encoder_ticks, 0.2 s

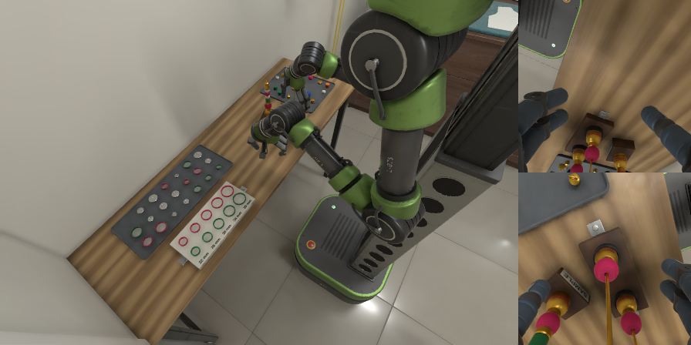R joints -25 -9 122 -26 -83 -140, 428 -110 927, 0 0 -100, -95 31 0, 109, tips 0 -63 146, 12 63 147, -12 63 147. L joints -13 -25 135 -12 -69 -140, 376 144 936, 10 -25 -96, 93 37 0, 71, tips 0 45 145, 12 -43 146, -12 -43 147. Torso joints 683. Base. Camera 29 603 1629, 38 -42 -82, -82 -57 -8
1760,1949,3439,1747,1106,453,109,0,-63,146,12,63,147,-12,63,147,1905,1765,3583,1917,1265,454,71,0,45,145,12,-43,146,-12,-43,147,683,0,0,2048

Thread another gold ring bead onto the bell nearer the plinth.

1764,1989,3518,1749,998,400,91,0,-53,145,12,52,147,-12,53,147,1905,1765,3583,1917,1265,454,72,0,45,145,12,-43,146,-12,-43,147,683,0,0,2048
